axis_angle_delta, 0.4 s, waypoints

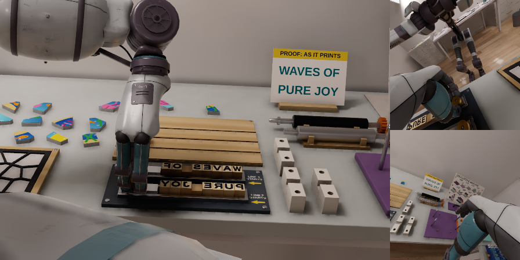R 774 -386 312, 0 0 -100, 100 0 0, 119, tips 21 -14 152, 30 130 154, 6 130 155. L 682 78 43, 1 1 -100, 91 42 1, 20, tips 19 -35 152, 34 -76 155, 9 -75 154. Camera 26 -273 502, 84 32 -45, 37 -93 5

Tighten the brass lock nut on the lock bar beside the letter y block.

right position: 0.0 0.1 0.1; rotation: -0.67 -0.74 0.03 0.1; thumb: 0.0 0.0 0.0
left position: 0.0 0.2 -0.1; rotation: -0.02 -0.01 1.00 43.4; gripper: 3.4; thumb: 0.2 0.5 0.1; index: 0.0 -0.8 0.0; middle: 0.0 -0.8 0.0
